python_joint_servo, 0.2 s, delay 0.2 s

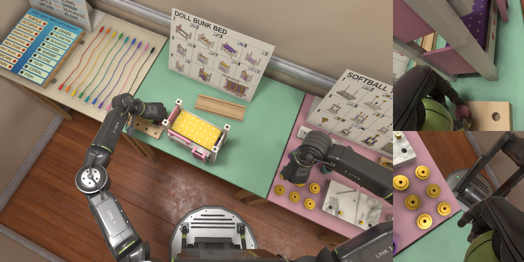R joints 133 51 -121 116 -55 90 56, 370 -240 953, 42 0 -91, -91 1 -42, 40, tips 15 9 124, 15 85 126, 6 44 74, -10 40 66, -21 39 60. L joints 88 39 -102 53 -46 70 98, 580 252 799, 0 0 -100, -10 100 0, 6, tips 15 -32 124, 16 -62 126, 6 -44 70, -10 -40 61, -21 -39 56. Torso joints 305. Base. Camera 209 85 1829, 31 1 -95, 1 -100 -1
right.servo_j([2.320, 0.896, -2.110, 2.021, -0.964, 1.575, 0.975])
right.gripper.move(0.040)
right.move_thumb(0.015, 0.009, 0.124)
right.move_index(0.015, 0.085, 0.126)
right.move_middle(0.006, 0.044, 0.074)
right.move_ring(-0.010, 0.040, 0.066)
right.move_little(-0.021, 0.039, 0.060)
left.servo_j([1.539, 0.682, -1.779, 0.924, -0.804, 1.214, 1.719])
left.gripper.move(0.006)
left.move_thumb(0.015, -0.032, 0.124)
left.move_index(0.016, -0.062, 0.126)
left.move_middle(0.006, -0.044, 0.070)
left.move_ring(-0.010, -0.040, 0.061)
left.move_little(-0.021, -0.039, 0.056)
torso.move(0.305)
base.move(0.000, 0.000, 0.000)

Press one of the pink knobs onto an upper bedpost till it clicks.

right.move_ring(-0.010, 0.041, 0.066)
left.servo_j([1.549, 0.683, -1.779, 0.925, -0.804, 1.221, 1.725])
left.gripper.move(0.000)
left.move_thumb(0.016, -0.049, 0.119)
left.move_index(0.019, -0.044, 0.119)
left.move_middle(0.006, -0.044, 0.065)
left.move_ring(-0.010, -0.040, 0.058)
left.move_little(-0.021, -0.040, 0.053)
